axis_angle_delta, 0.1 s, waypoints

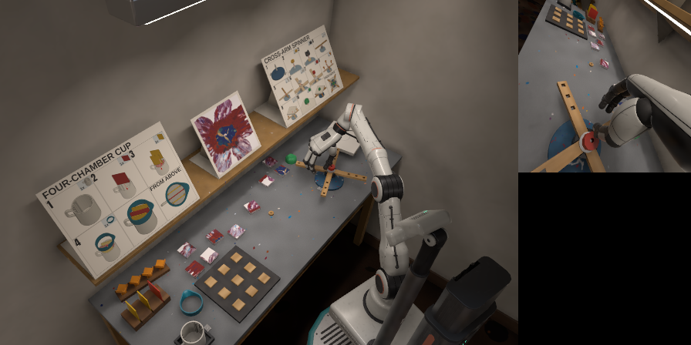R 657 -123 897, -2 2 -100, 26 96 1, 40, tips 26 41 175, 34 102 178, 9 103 178, -14 57 94, -30 56 85. Base. Camera -328 872 2202, 59 -40 -70, -55 -84 0

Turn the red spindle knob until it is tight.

position: 0.8 -1.9 -0.2; rotation: -0.04 -0.64 0.77 0.5; gripper: 4.7; thumb: -1.0 -0.8 0.1; index: 0.0 0.0 0.0; middle: 0.0 0.0 0.0; ring: 0.0 0.0 0.0; little: 0.0 0.0 0.0
base: 0.0 0.0 0.0
